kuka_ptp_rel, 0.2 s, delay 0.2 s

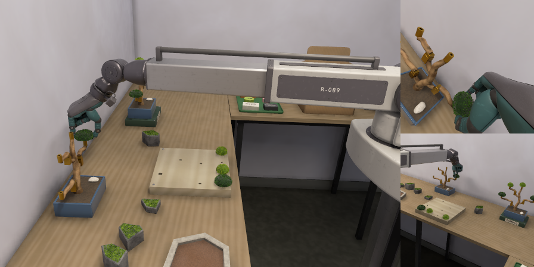R joints 19 89 304 8 -51 -27, 905 -262 155, 1 -15 -99, 100 5 1, 26, tips 16 15 122, 16 79 123, 7 32 70, -8 29 64, -17 31 57. Torso joints 704. Base. Camera 687 753 622, -13 -90 -42, -99 13 3

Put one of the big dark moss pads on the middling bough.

PTP_REL {A1 -0.03, A2 -0.23, A3 -0.2, A4 0.00, A5 0.23, A6 0.00}
GRIP(10.7)
